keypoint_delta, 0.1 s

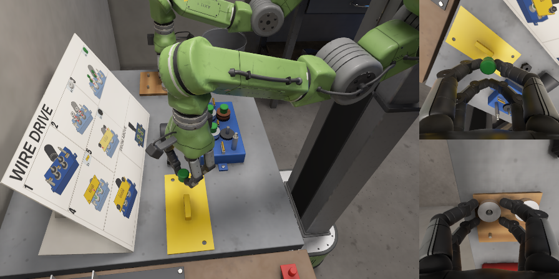R -111 607 859, 0 100 0, 12 0 -99, 34, tips 18 -25 147, 18 25 146, -18 25 147, -18 -25 147. L -13 510 374, 0 100 -1, -66 0 75, 12, tips 18 12 145, 18 -16 146, -18 -5 143, -18 5 143. Base. Camera 635, 4 74 67, 100 -6 0

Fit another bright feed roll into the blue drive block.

R500504500500500505501500496t500500500i500500500m500500500r500500500 L500500500508500491492500509t500471482i500544470m500535474r500465474 B500500500
